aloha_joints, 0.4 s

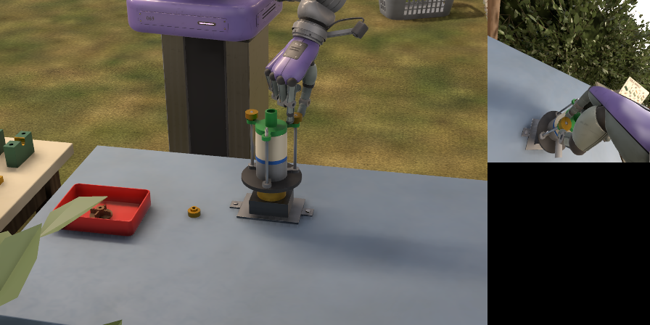R joints -51 90 116 -35 -78 74, 535 443 1000, -1 0 -100, 94 -33 -1, 5, tips 14 29 122, 15 66 123, 7 32 72, -8 28 66, -17 31 57. Torso joints 702. Base. Camera 1735 777 1561, -83 -30 -47, -33 94 -2
[-0.888, 1.571, 0.116, -0.609, -1.365, 1.287, 0.05, 0.014, 0.029, 0.122, 0.015, 0.066, 0.123, 0.007, 0.032, 0.072, -0.008, 0.028, 0.066, -0.017, 0.031, 0.057, 0.702, 0.000, 0.000, 0.000]

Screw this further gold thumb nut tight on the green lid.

[-0.737, 1.570, 0.064, -0.100, -0.936, 0.173, 0.14, 0.014, 0.024, 0.121, 0.015, 0.071, 0.123, 0.007, 0.034, 0.077, -0.008, 0.028, 0.069, -0.017, 0.030, 0.062, 0.702, 0.000, 0.000, 0.000]
